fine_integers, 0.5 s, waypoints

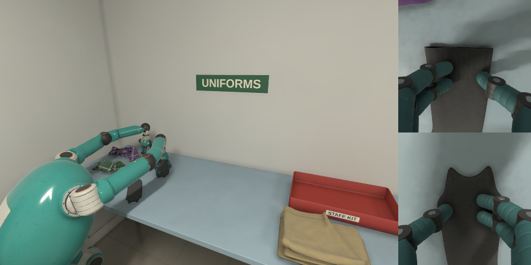R 618 74 21, -1 1 -100, -79 61 1, 29, tips 0 -24 145, 12 23 146, -12 23 146. L 667 382 20, 0 -1 -100, 95 32 0, 29, tips 0 24 145, 12 -22 147, -12 -23 147. Base. Camera -22 -1111 735, 60 74 -32, 77 -64 -3
61757,7411,2062,13897,-28149,-119,2937,0,-2375,14510,1152,2265,14633,-1151,2279,14631,66737,38247,2039,18284,25518,-70,2900,0,2359,14541,1151,-2245,14680,-1152,-2256,14663,0,0,0

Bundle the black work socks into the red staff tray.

61792,7395,1322,13896,-28149,-112,2992,0,-2392,14610,1152,2317,14643,-1151,2284,14641,66733,38241,1410,18284,25518,-70,3089,0,2387,14548,1151,-2327,14719,-1152,-2251,14701,1,7,-1
